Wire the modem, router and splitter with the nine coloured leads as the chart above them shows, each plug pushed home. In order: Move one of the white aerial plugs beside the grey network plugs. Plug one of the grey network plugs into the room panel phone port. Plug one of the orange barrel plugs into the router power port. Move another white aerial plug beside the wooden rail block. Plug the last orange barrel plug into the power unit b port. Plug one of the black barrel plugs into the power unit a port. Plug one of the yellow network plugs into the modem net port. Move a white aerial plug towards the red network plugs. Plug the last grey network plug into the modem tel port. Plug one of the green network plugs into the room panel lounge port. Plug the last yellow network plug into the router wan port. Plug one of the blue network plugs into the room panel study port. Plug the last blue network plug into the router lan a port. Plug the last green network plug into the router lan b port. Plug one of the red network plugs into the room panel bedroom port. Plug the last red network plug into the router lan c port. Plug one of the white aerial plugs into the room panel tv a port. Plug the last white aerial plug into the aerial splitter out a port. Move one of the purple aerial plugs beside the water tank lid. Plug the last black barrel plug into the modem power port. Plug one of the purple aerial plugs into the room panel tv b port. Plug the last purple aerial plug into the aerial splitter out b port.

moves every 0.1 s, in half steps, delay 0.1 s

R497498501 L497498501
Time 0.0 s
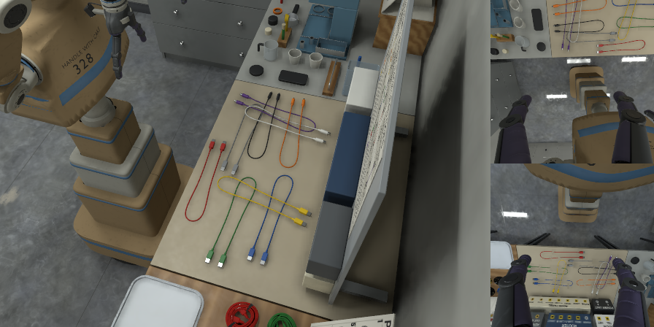C555 R416683471500600500529500596126t500426646i500574647e373615432 L455669529500600500471500404126t500575646i500426647e406613558

B501500503
B504501510
B508501520
B511502531
B515503541
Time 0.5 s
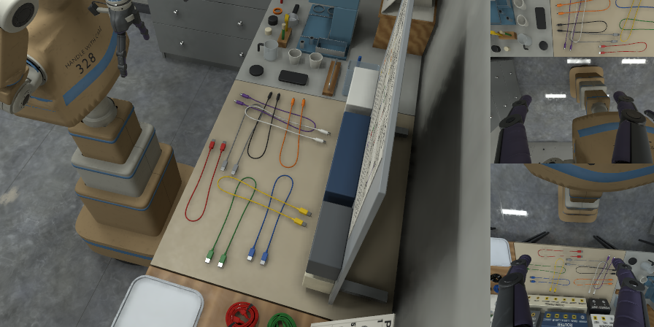C555 R419683474500600500525500597126t500426646i500574647e377615433 L456669533500600500475500403126t500575646i500426647e406613559

B518503550
B521504558
B524505565
B526505571
B528506577
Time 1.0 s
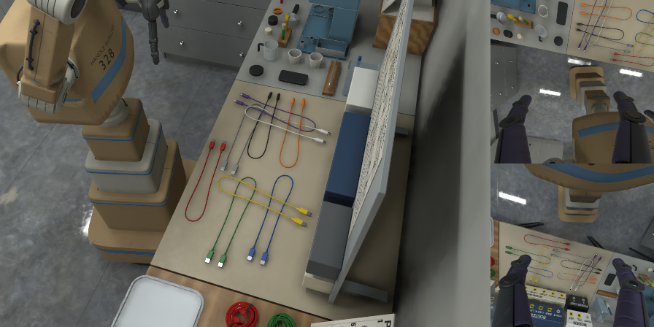C555 R436683487500600500505500600126t500426646i500574647e401615438 L460669553500600500495500400126t500575646i500426647e406613568

B529506578
B530506581
B530506581
B529506580
B528506577
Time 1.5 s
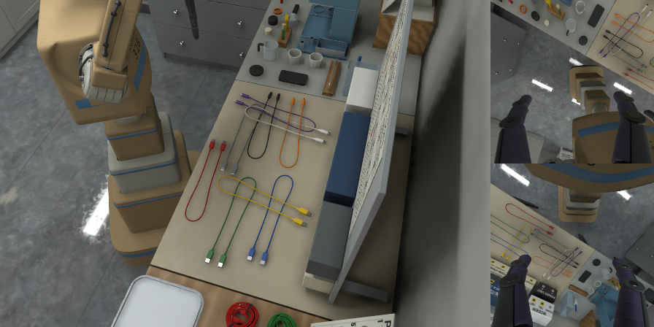C555 R455683512500600500475500597126t500426646i500574647e436615454 L458669581500600500525500403126t500575646i500426647e402613580

B527506573
B525505568
B523505562
B520504554
B517503546
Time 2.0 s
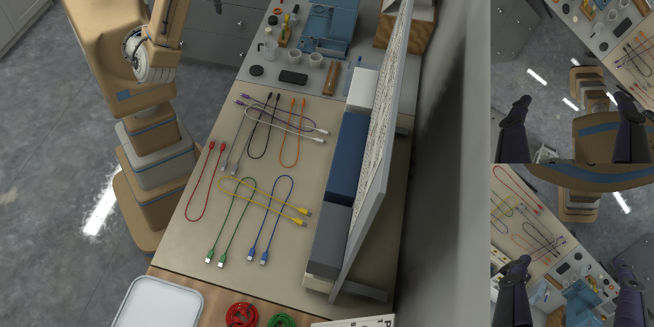C555 R464683537500600500452500587126t500426646i500574647e461615477 L450669605500600500548500413126t500575646i500426647e395613589

B513502536
B509502526
B506501516
hold
hold
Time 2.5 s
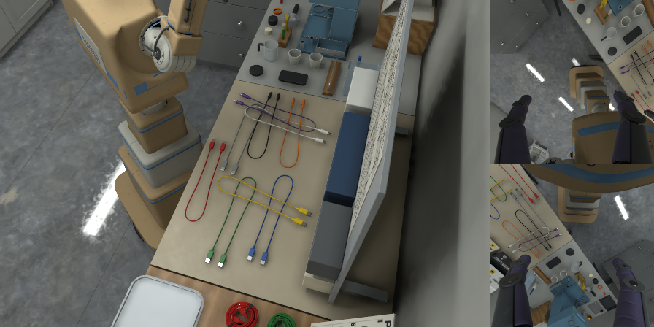C555 R465683547500600500443500582126t500426646i500574647e470615489 L444669614500600500557500418126t500575646i500426647e391613593

hold
hold
hold
hold
hold
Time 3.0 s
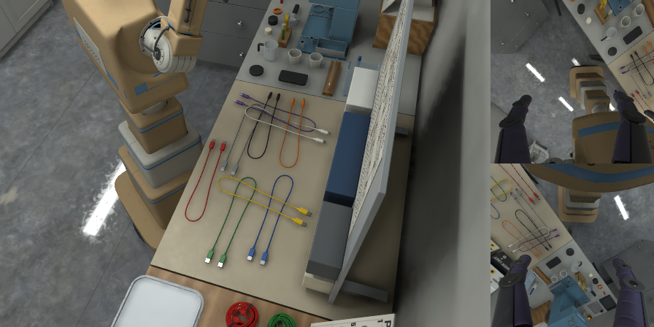C555 R466683547500600500443500582126t500426646i500574647e470615490 L445669613500600500557500418126t500575646i500426647e392613593

hold
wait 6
L497496498
Re508496502 L497490498e500492500
R499500497e516490505 L498480496e502484501
Re520486505 L499474497e506478501
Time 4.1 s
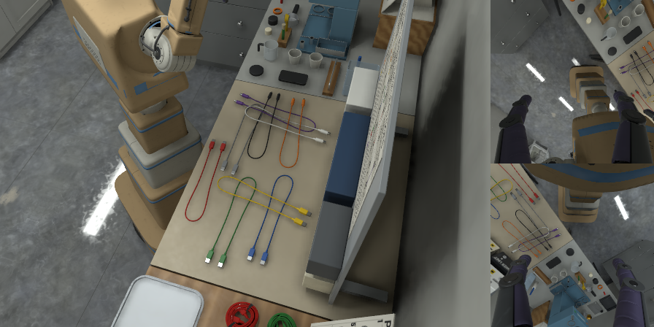C555 R466683547500600500443500582126t500426646i500574647e471615490 L444668613500600500557500418126t500575646i500426647e391612592

R497498498e520486505 L499472497e508476502
Re516488505 L498478499e508480502
L497486498e506490501
R499498497 L497494498
hold
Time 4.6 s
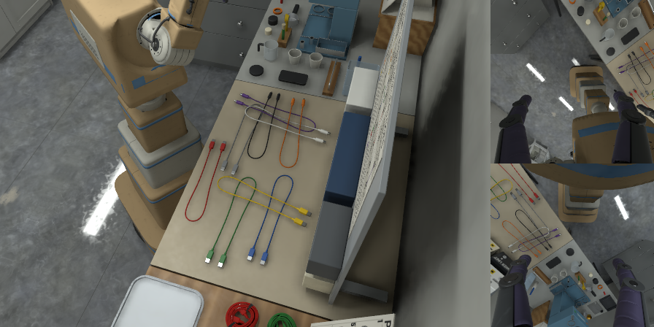C555 R466683547500600500443500582126t500426646i500574647e475611491 L445663613500600500557500418126t500575646i500426647e392607593

hold
hold
R501500494502510497500t500512500i500488500
R508510486504520493500
R528542470502522501500t500510499i500490499
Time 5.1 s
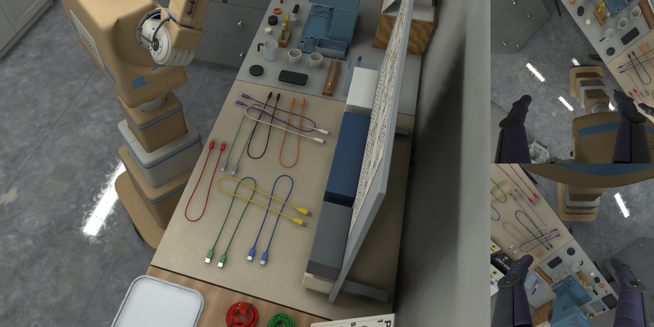C555 R466684546501600501447500585117t500433647i500567647e475611490 L444663613500600500557500418126t500575646i500426647e392607593

R545576453497520510500t500507499i500490499
R555594444493518515500t500506500i500489500
R556598443492516516500t500506500i500488500
R552598442492516516500t500506500i500488498e572562467
R545598441494518513500t500507500i500488494
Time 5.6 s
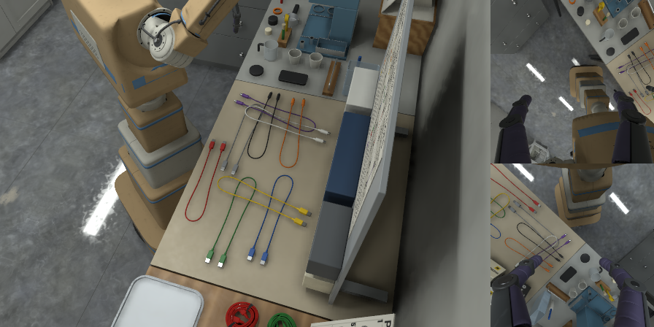C555 R479706534490599497462499593088t500445646i500550647e495624483 L445663613500600500557500418126t500575646i500426647e392607593

R541600441497520510500t500508500i500487488
R537600439499522506500t500508499i500487486
R533600438499526502500t500508496i500489490
R530598436499530497500t500508492i500490495e533564450
R530594436500532493500t500509490i500491499e525556447
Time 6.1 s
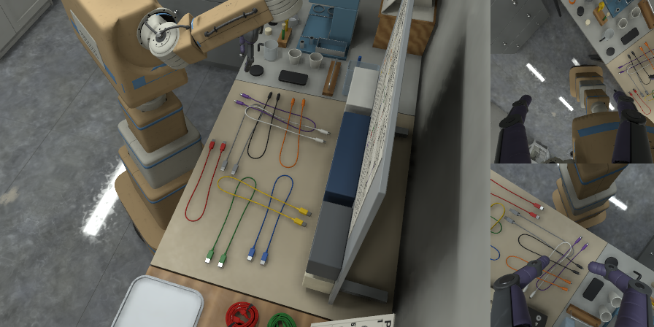C555 R490734518482598497483500599055t500457643i500529631e510642471 L445663613500600500557500418126t500575646i500426647e392607593

R532590435501532487500t500512488i500495500
R547578435499530478500t500510492i500496500
R563564435500528469500t500507496e509552447
R579540440498524461500t500505499e503540460
R591524443495522455500t500505500
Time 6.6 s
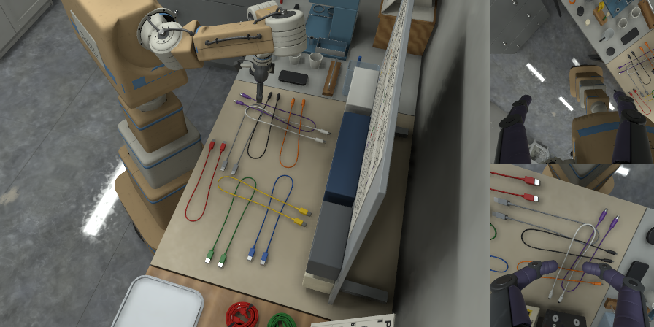C555 R504756500499600500511500599033t500472630i500522631e515657457 L445663613500600500557500418126t500575646i500426647e392607593

R597512449492520451500t500505500
R593510456490520452500
R570516470488520458500
R543522484489522468500
R519516495494516480500
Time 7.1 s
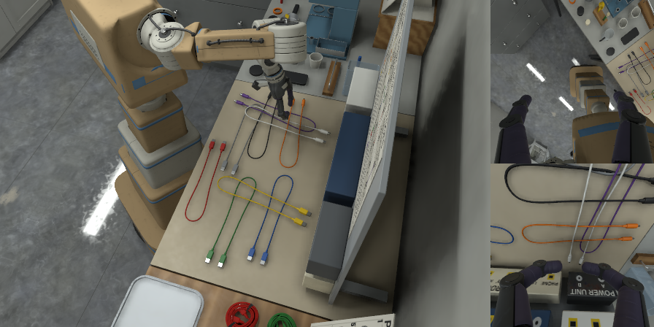C555 R527762488536593489530500595027t500478630i500521631e516663456 L445663613500600500557500418126t500575646i500426647e392607593

R506506501497508489500
hold
hold
hold
hold
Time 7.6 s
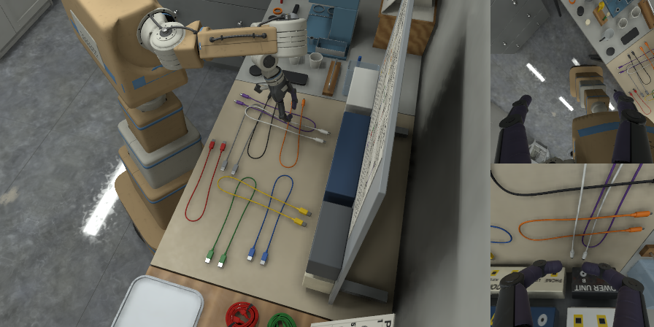C555 R529763488541590485535500594027t500478630i500521631e517666463 L445663613500600500557500418126t500575646i500426647e392607593

hold
hold
hold
R495494501
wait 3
R512500496502496504500
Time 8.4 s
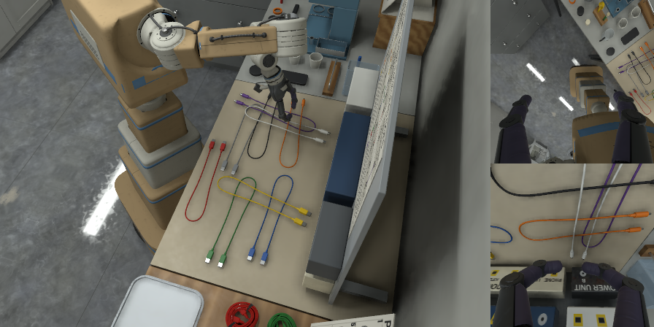C555 R528763488541590485535500594027t500478630i500521631e517666464 L445663613500600500557500418126t500575646i500426647e392607593

R532506489502494508500
R564526480503492511500
R591544469504492512500e489548423
R605550459505498510500e488554443
R604550453503506507500e493550473
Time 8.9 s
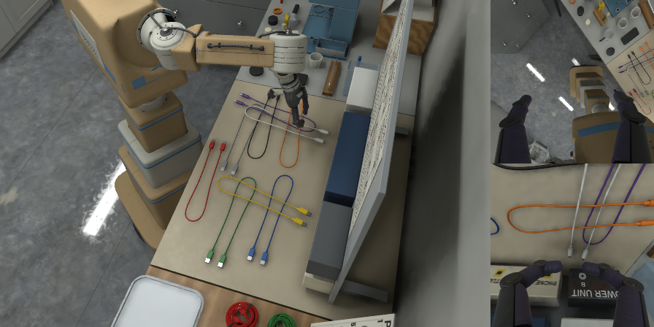C555 R541769484534593488530501595027t500478630i500521631e516670451 L445663613500600500557500418126t500575646i500426647e392607593

R582546466503508502500
R552544476503506502500
R526528488
R507512497501502498500
R497502501
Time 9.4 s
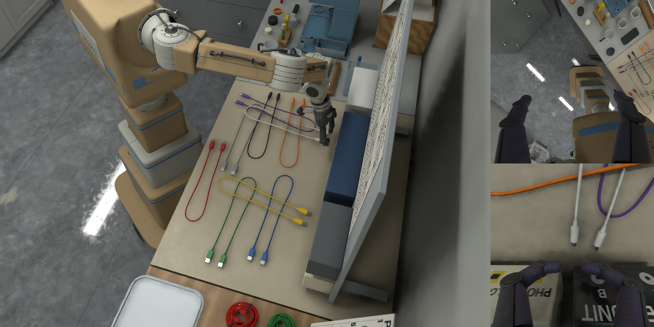C555 R561782476529595489535500594027t500478630i500521631e515680450 L445663613500600500557500418126t500575646i500426647e392607593

hold
hold
hold
R497498501 L496496500e502498501
Re501498510 L496490500e502490501
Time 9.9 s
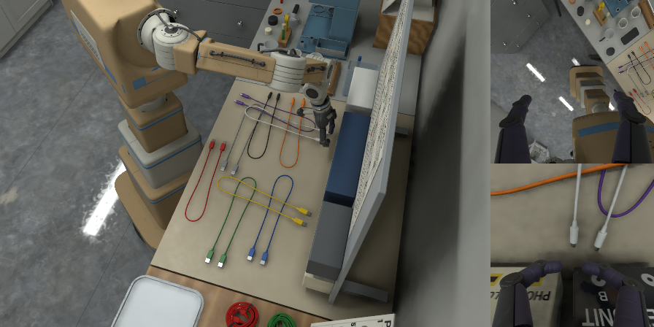C555 R561783476529595489536500593027t500478630i500521631e515681450 L445663613500600500557500418126t500575646i500426647e392607593

Re502494513 L496480500e504482500
Re501490514 L496472500e507476500
Re500490516 L497466501e509472501
Re500490516 L497468501e509472501
Re500490516 L495472501e509476501
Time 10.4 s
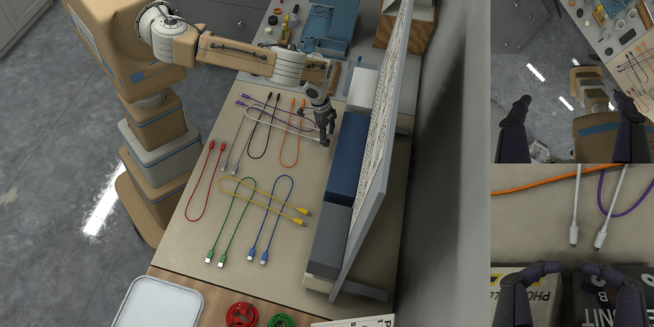C555 R561783476529595489536500593027t500478630i500521631e515679452 L445656613500600500557500418126t500575646i500426647e391601593

R497496501e500492512 L495478501e507482500
L496488500e508492498
hold
hold
hold
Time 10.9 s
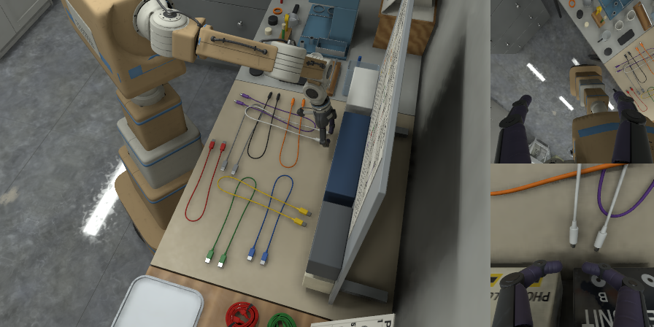C555 R561783476529595489536500593027t500478630i500521631e515677454 L445653613500600500557500418126t500575646i500426647e392596593

R498498499
R502512497
R508526495500498500500
R507530497
R501528498
R485514505
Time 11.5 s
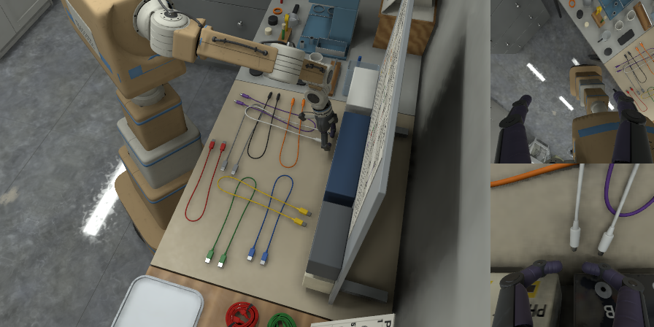C555 R562788475529595489535500594027t500478630i500521631e514681457 L445653613500600500557500418126t500575646i500426647e392597593

R471502508
R465498511
R465496511
R464498513
R467498512
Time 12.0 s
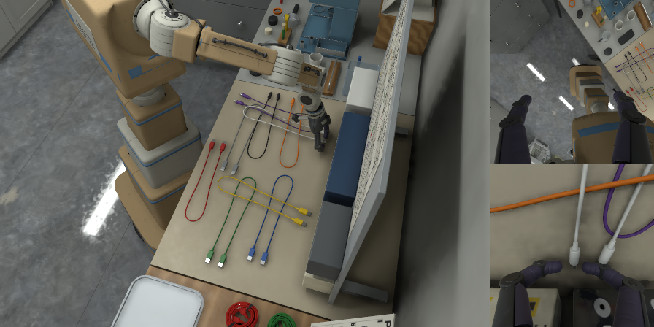C555 R556791477529595489535500594027t500478630i500521631e514682456 L445652613500600500557500418126t500575646i500426647e392597593

R479498508
hold
R496498500i500501500
hold
hold
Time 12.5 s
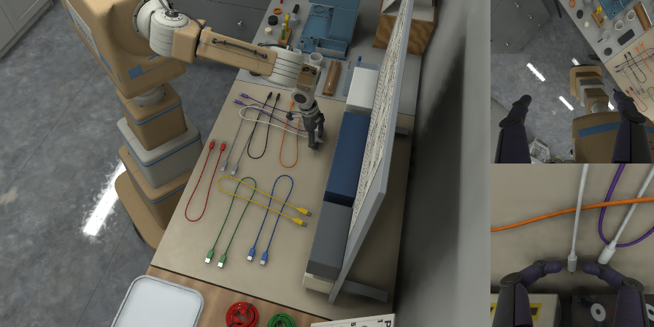C555 R552791479529595489535500594027t500478630i500521630e514682455 L445653613500600500557500418126t500575646i500426647e392597593

hold
hold
hold
hold
Ri500500501
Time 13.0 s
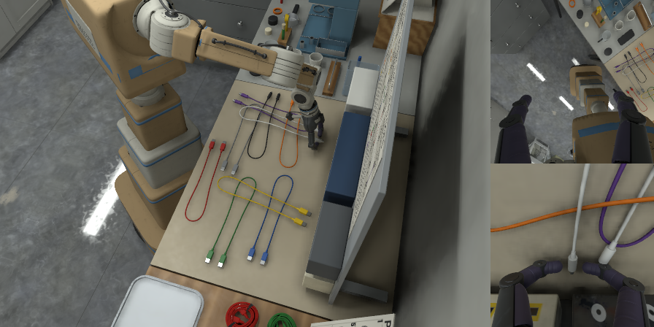C555 R552791479529595489535500594027t500478630i500522630e514682455 L445653613500600500557500418126t500575646i500426647e392597593

R497500501t500505500i500495501
R498504499i500495500
R498510499i500495500
R497510498497500501500t500503500i500495500
Ri500496501
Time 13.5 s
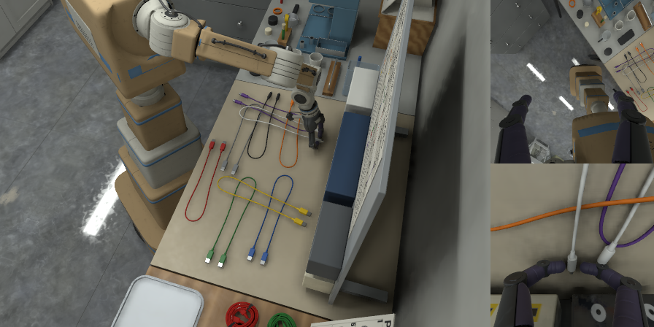C555 R553791479530595490535499594018t500483630i500517630e514682455 L444652613500600500557500418126t500575646i500426647e392597593

Rt500503499i500497501
Rt500503500i500497502
Rt500501500i500503502
R496504502t500506496i500493496
Rt500511493i500482488
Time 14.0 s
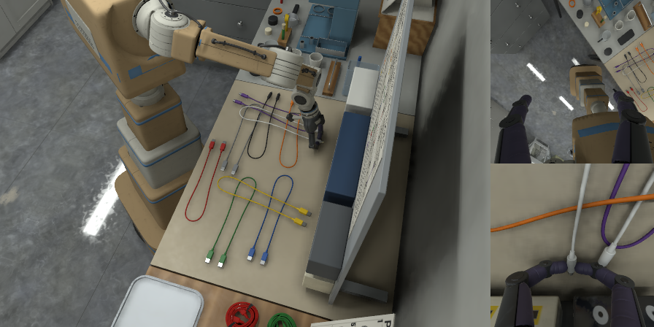C555 R553792479529595490535499594009t500486630i500512630e514683455 L445653613500600500557500418126t500575646i500426647e392597593

Rt500515491i500476482
Rt500514492i500477484
R497494501t500515491i500476483
R500480500
R500458500500502500500
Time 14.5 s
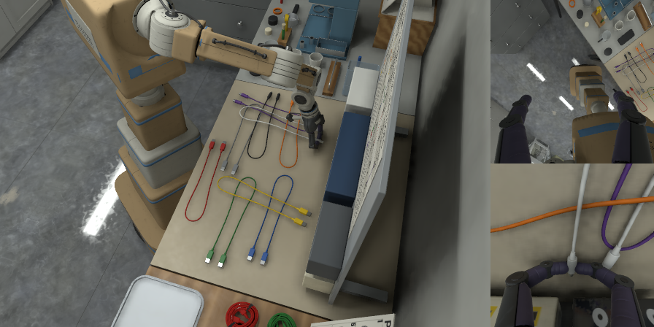C555 R552792479529595489535500594007t500487628i500511629e514683456 L445653613500600500557500418126t500575646i500426647e392597593

R481432505500506500500t500512493i500480486e506460483
R458418512500510500500t500508496i500485491e506452483
R436422517500514500500t500510495i500482489e505458489
R420434519499516502500t500512493i500480486
R412444521501516503500t500514492i500478484
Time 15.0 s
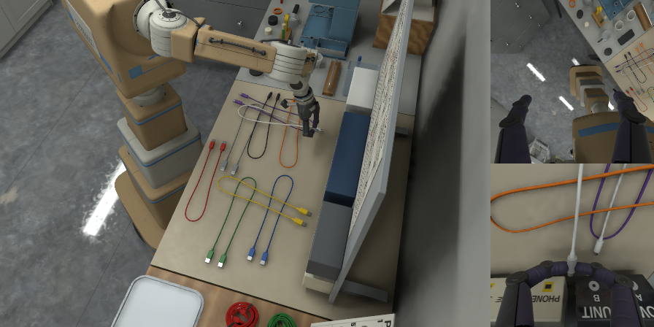C555 R545776480528595488541500591006t500487629i500510629e515673450 L445652613500600500557500418126t500575646i500426647e392596593

R409450522501514505500t500515490i500476481
R405458522503514507500e506484525
R399468520502512508500t500517490i500474480e510476537
R395480518504510512500e507486535
R395488515506508513500e506490532
